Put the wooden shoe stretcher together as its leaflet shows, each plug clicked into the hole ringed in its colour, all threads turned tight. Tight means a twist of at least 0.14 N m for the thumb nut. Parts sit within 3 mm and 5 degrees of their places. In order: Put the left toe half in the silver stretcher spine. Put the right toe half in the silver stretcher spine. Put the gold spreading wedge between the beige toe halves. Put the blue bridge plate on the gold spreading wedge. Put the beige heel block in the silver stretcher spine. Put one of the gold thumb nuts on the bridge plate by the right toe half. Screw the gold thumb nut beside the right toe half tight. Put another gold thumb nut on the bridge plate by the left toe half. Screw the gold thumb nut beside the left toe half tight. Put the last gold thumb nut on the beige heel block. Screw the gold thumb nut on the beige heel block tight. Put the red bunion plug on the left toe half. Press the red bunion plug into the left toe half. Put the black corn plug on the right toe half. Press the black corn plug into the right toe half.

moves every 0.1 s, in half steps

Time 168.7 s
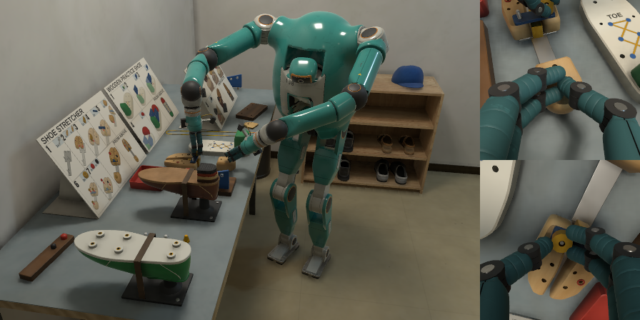C528 R457695629500600499519499402012t500484645i512514647m488514646e466629704 L490692618433561542553501585000t500506645i512497646m488497646e597638618

R498500500502604500500
R500502500502604500500
R498502500500606500500
R498500500500606500500e498504502
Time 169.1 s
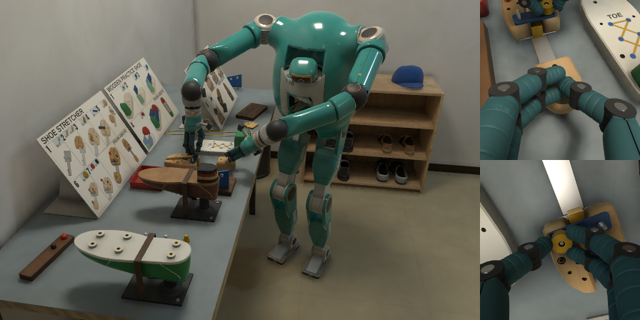C528 R457695629500600499445499416012t500484645i512514647m488514646e466630704 L490692617433561542553501585000t500506645i512497646m488497646e597638618

R498500500502604500500
R498500500502604500500
R498502500502604500500
R500502500500604500500
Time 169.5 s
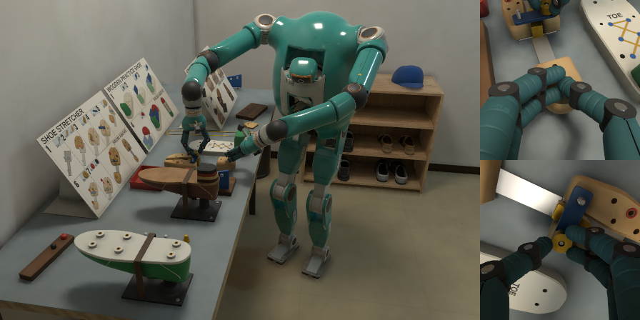C528 R458695629500600499405500469012t500484645i512514647m488514646e467632703 L489692617433561542553501585000t500506645i512497646m488497646e597638618

R498502500500606500500e500504500
R498500500502606500500
R498500500502604500500m500495498
R498502500502604500500
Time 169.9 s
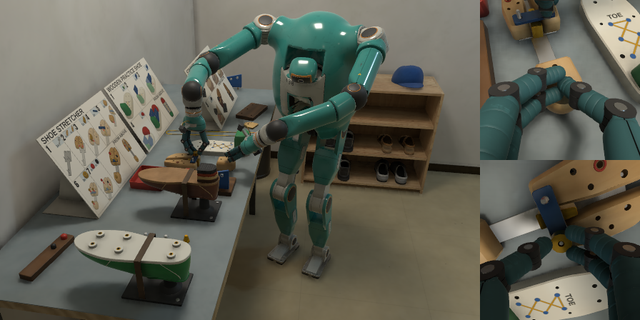C528 R458695629499600499415500553012t500484645i512513647m488513646e468633703 L489692617433561542553501585000t500506645i512497646m488497646e597638618

R498502498502606500500
R498502498502606500500
R498500500500598500500e502504500
R500500500500560500500
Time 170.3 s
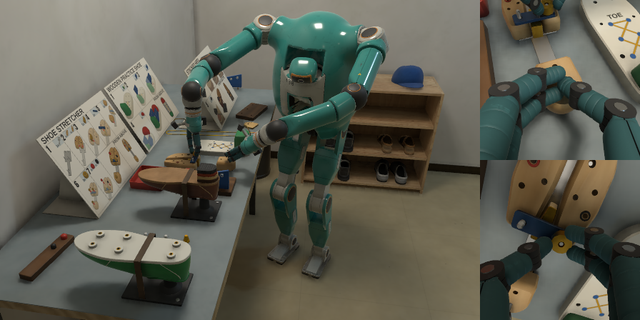C528 R457695628499600500475500597012t500484645i512513647m488514646e469635703 L489692617433561542553501585000t500506645i512497646m488497646e597638618

R500500500500522500500t500507497i500496498m500496499
Rt500506497i500497498m500497499
Rt500506498
Rt500505498i500498499m500497499
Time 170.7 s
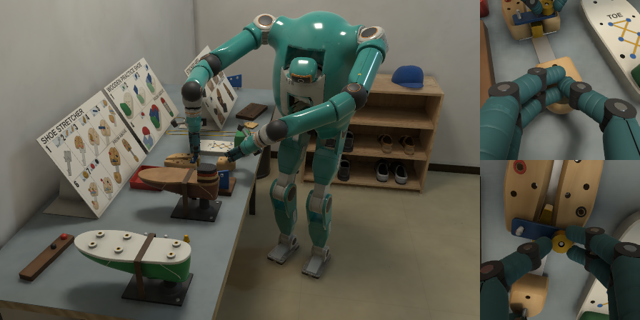C528 R457695628499600500485500599013t500484645i512513646m488514646e469635703 L489692617433561542553501585000t500506645i512497646m488497646e597638618

Rt500502500i500499500m500499500
Rt500499500i500501500m500501500
Rt500498500i500502500m500502500
Rt500497500i500503500m500504500
Rt500496500i500504500m500505500
hold
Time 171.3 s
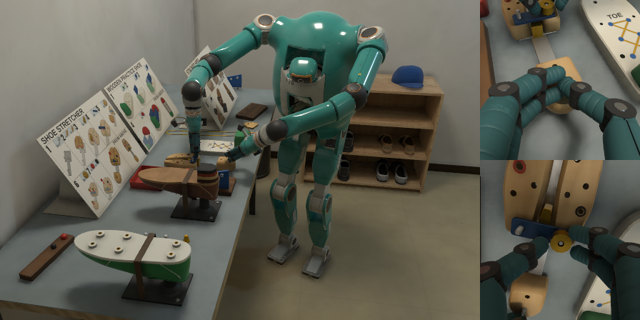C528 R457695629499600500484500599020t500480645i512517646m488518647e469635703 L489692617433561542553501585000t500506645i512497646m488497646e597638618

Rt500499500i500504500
R498502498500494500500
R500500500500458500500t500499500m500501500
R502498500500418500500t500499500
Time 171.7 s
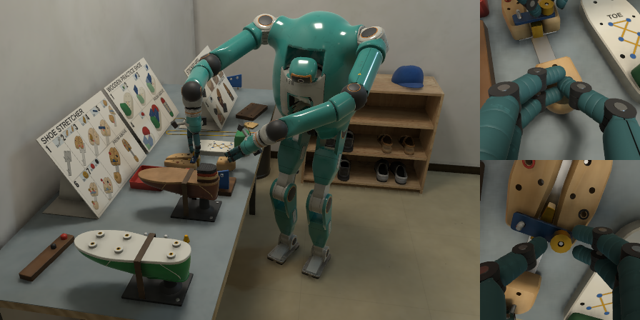C528 R458695629499600500464500593025t500478645i512520646m488520647e469635703 L489692617433561542553501585000t500506645i512497646m488497646e597638618

R500498500500398500500i500501500
R498498502500396500500
R498498502500396500500e488488505
R500498500498396500500
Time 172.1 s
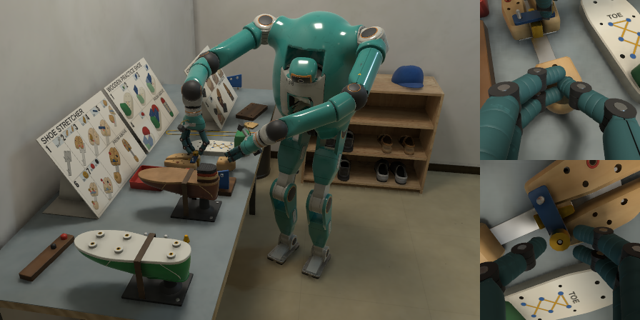C528 R457694629499600500409499542026t500478645i512521646m488521647e468633703 L489692617433561542553501585000t500506645i512497646m488497645e597638618

R500498500498396500500
R498496500500396500500
R498500500500396500500
R500502500500394500500
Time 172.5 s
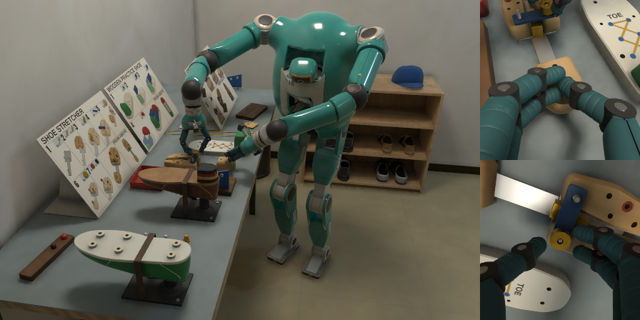C528 R457694629499600499406499467026t500478645i512521646m488521647e467631704 L489692617433561542553501585000t500506645i512497646m488497645e597638618

R500502502500394500500e496488502
R498500500498396500500
R498500498498396500500
R498502500500396500500
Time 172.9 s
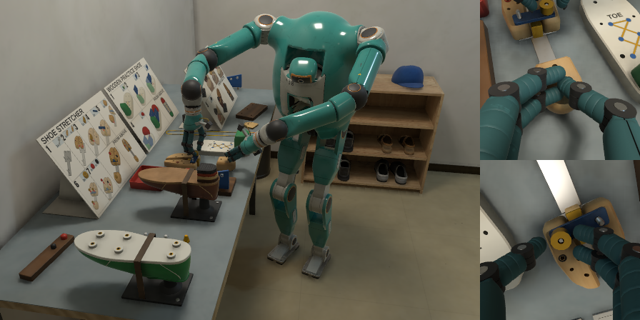C528 R457694629499600499448499415026t500478645i512521646m488521647e466630704 L489692617433561542553501585000t500506645i512497646m488497645e597638618

R498500500500396500500
R498500500500396500500
R498502498498396500500
R498502498498394500500e500488498
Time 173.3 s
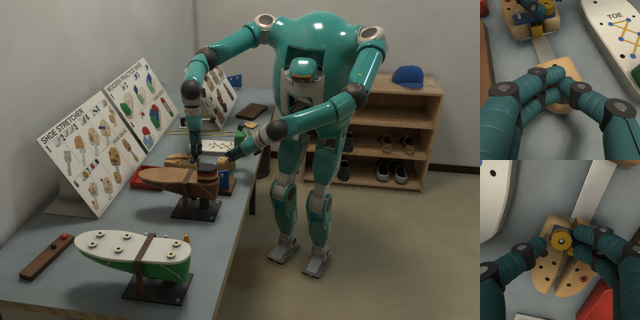C528 R457694629500600499532499405026t500478645i512521646m488521647e466629704 L489692617433561542553501585000t500506645i512497646m488497645e597638618

R498500498500394500500
R500498498500396500500
R502504498500396500500
R500502498498396500500
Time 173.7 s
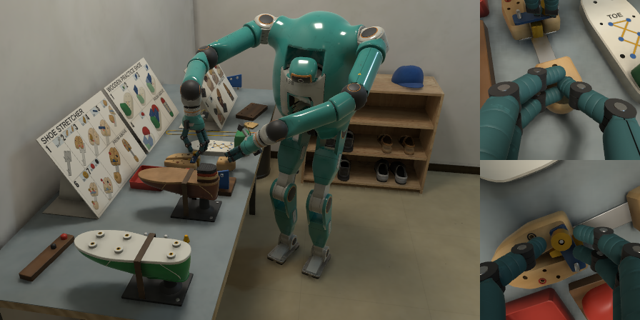C528 R457694629500600500589500455026t500478645i512521646m488521647e466627703 L490692617433561542553501585000t500506645i512497646m488497645e597638619

R500502498498396500500
R500502498498396500500
R500504498498396500500e498492496
R500504498500394502500
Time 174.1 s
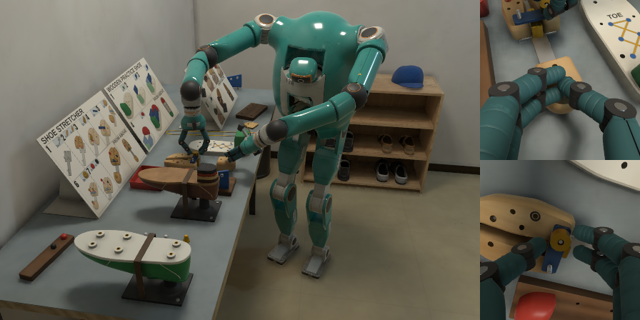C528 R457694629500600500596500530026t500478645i512521646m488521647e466626703 L490692617433561542553501585000t500506645i512497646m488497645e597638618

R500504498500394502500
R502502498498396500500
R500502500498396500500
R500504500500402500500
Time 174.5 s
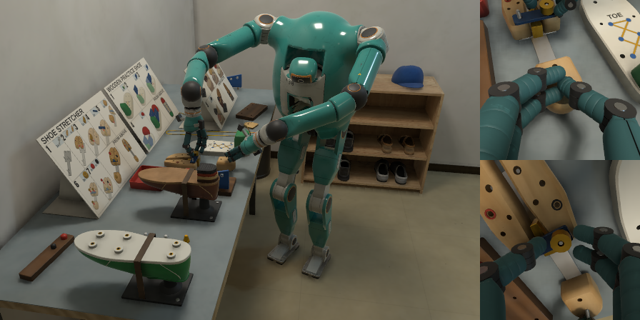C528 R457695629500600500548500588026t500478645i512521646m488521647e466626702 L489692617433561542553501585000t500506645i512497646m488497645e597638618

R500504498500438500500
hold
R500500500
R500500500500500500500
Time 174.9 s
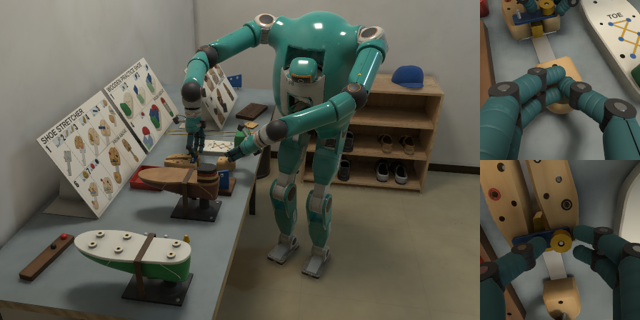C528 R457695628500600500531500595026t500478645i512521646m488521647e466626702 L489692617433561542553501585000t500506645i512497646m488497645e597638618

Rt500504500i500496500m500496500
R498500500t500505500i500495500m500495500
R498498500m500495500
Rt500505500i500495500m500495500
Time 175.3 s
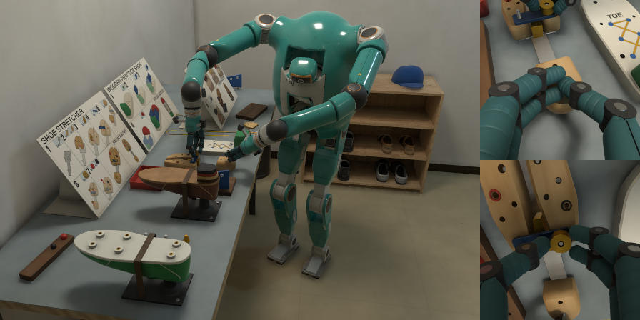C528 R457695628500600500531500595017t500482645i512517646m488516647e466626702 L489692617433561542553501585000t500506645i512497646m488497645e597638618

R500500500500506500500t500500501i500495500m500495500
R500502500500542500500t500502499i500499499m500499499e498496500
R498502500502582500500t500506497i500498498m500497498
R498500498502602498500t500509496i500497498m500496498
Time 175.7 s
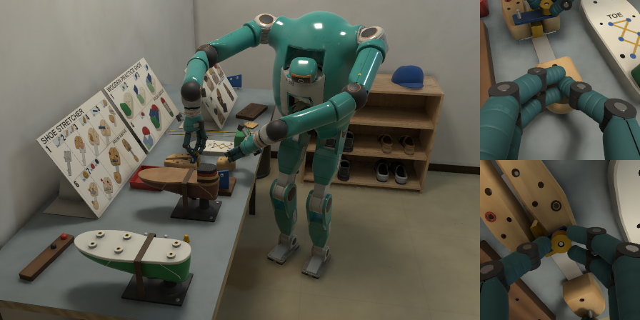C528 R457695628500600500566500575014t500483645i512514646m488515646e466625702 L489692617433561542553501585000t500506645i512497646m488497645e597638618

R500502500500604500500i500496499m500494498
R498500500500604500500t500508497i500495499m500493498
R498500500502604500500
R498500500502606498500t500508497e500500500
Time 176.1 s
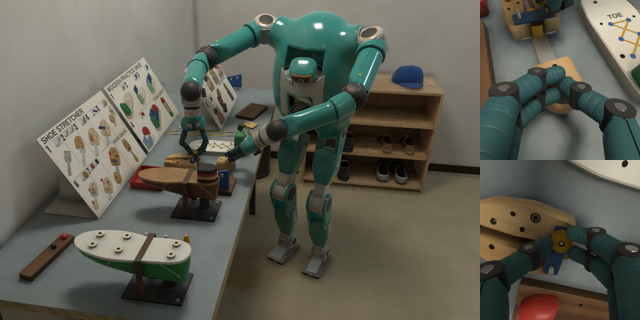C528 R457695629500600500598500518013t500484645i512514646m488514646e466627702 L490692617433561542553501585000t500506645i512497646m488497645e597638618

R498500500502606500500
R500500500502606500500
R500502500500606500500
R500502500500604500500
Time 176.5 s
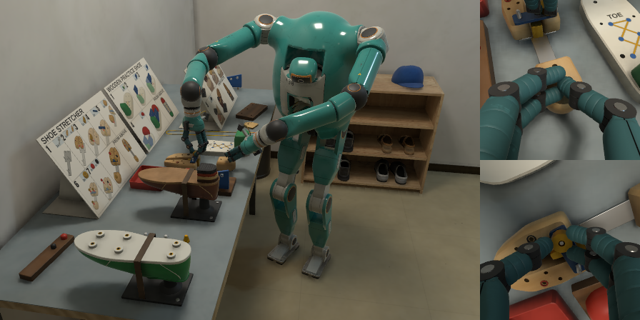C528 R457695629500600499576500435012t500484645i512514646m488514646e466628703 L490692617433561542553501585000t500506645i512497646m488497645e597638618

R500500500502604500500e498500502
R500500500502604500500
R500500500500606500500
R498500500500606500500
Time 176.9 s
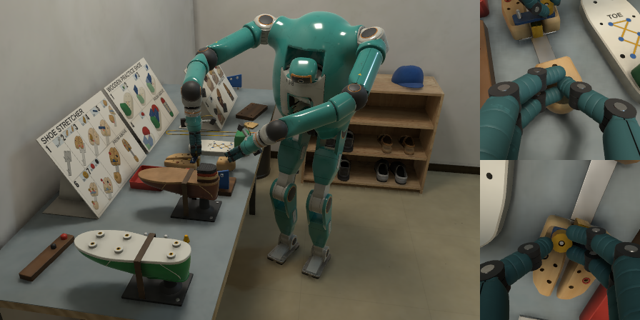C528 R457695629500600499509499400012t500484645i512514646m488514646e466629704 L489692617433561542553501585000t500506645i512497646m488497645e597638618

R498502500502604500500
R500502500502604498500
R498502500500604500500e500502502
R498502500500606500500
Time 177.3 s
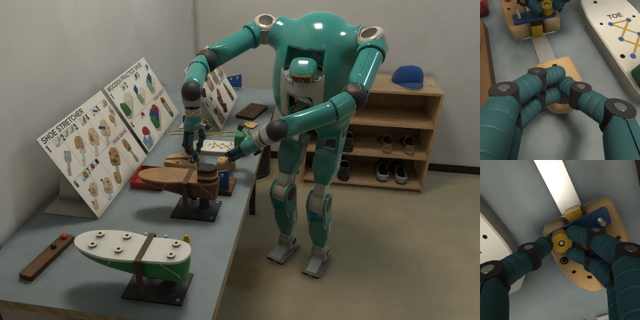C528 R457695629500600499437499422012t500484645i512514646m488513646e466630704 L489692617433561542553501585000t500506645i512497646m488497646e597638618

R498500498502606500500
R498502498502606500500
R498502500502604500500
R498502500500604500500
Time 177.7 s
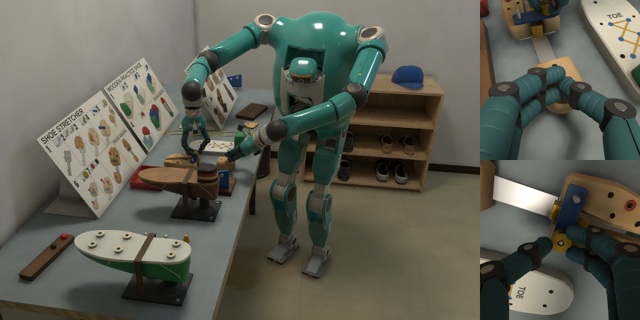C528 R457695629500600500401500488012t500484645i512514646m488513646e467632703 L489692617433561542553501585000t500506645i512497646m488497645e597638618

R498502500500606500500e502504500
R498500498502606500500
R498502498502604500500
R498502500502604500500
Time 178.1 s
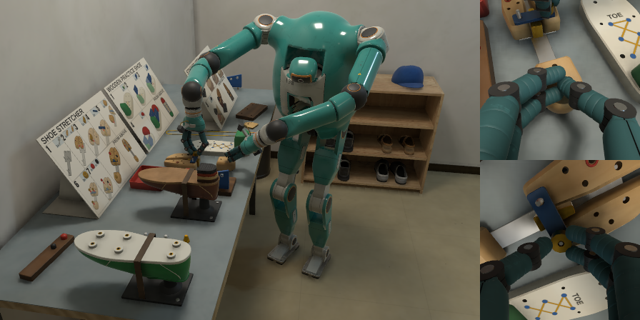C528 R458695629499600500421500562012t500484645i512514646m488513646e468633703 L489692617433561542553501585000t500506645i512497646m488497645e597638619

R496500500500606500500
R496502500500606500500e500506500
R496502500502598500500
R496500500502562500500
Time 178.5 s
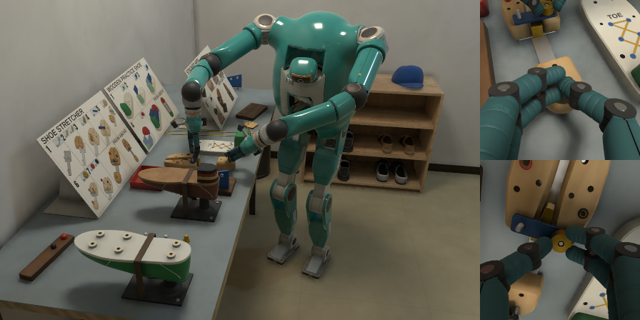C528 R457695628500600500482500598012t500484645i512514646m488513646e469635703 L489692617433561542553501585000t500506645i512497646m488497645e597638618

R498502500
hold
R498500500500500500500
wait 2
Rt500506498m500496499
Rt500502499i500499499m500499499
Rt500499500i500501500m500501500
R498502500t500498500i500502500m500502500
Rt500497500i500504500m500503500
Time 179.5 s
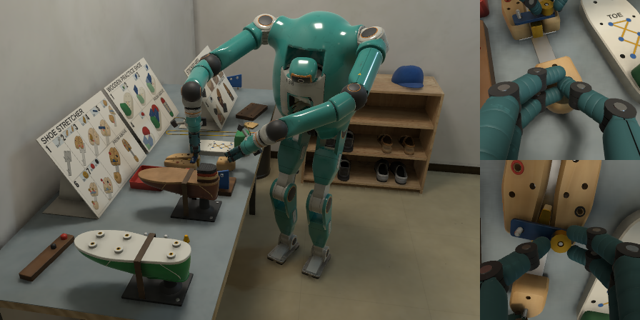C528 R457695629499600500486500599016t500482645i512515646m488515646e469635703 L489692617433561542553501585000t500506645i512497646m488497645e597638618

Rt500497500i500504500m500504500
Rt500497500
Rt500499500i500503500m500504500
R500500500500492500500
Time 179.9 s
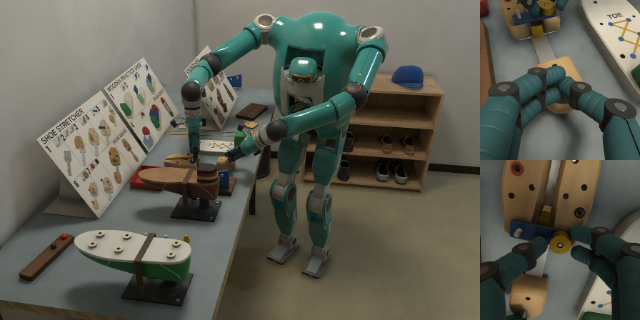C528 R457695629499600500485500599023t500479645i512519646m488519646e469635703 L489692617433561542553501585000t500506645i512497646m488497645e597638618

R500498500500456500500t500499500
R500498500500418500500i500502500
R502498498500400500500
R502498500500396500500m500501500
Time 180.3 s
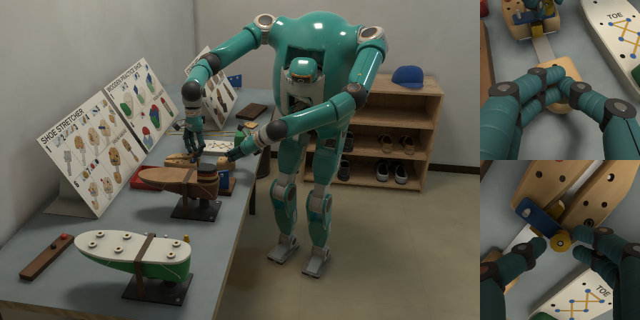C528 R457695629499600500440499580025t500478645i512521646m488520646e469634703 L489692617433561542553501585000t500506645i512497646m488497645e597638618

R500498502498394500500e490488505
R498498502498396500500
R498498500500396500500
R500498500500394500500
